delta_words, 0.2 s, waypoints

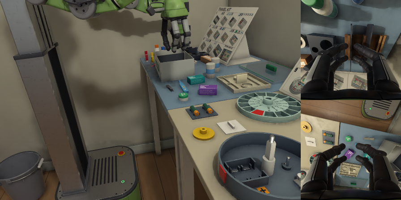R 71 150 750, 0 100 0, -37 0 93, 24, tips 18 -20 147, 18 20 147, -18 20 147, -18 -19 146. L 176 292 1371, 0 100 0, -26 0 97, 12, tips 18 14 147, 18 -14 146, -18 -14 146, -18 14 146. Base. Camera 1147, -4 41 91, 99 11 0

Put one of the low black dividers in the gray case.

R left 1 tipaway 0 open 1t500499500i500500500m500500500r500500500 L down 8 away 1 tipaway 0 open 1t500500500i500500500m500500500r500500500 B500500500
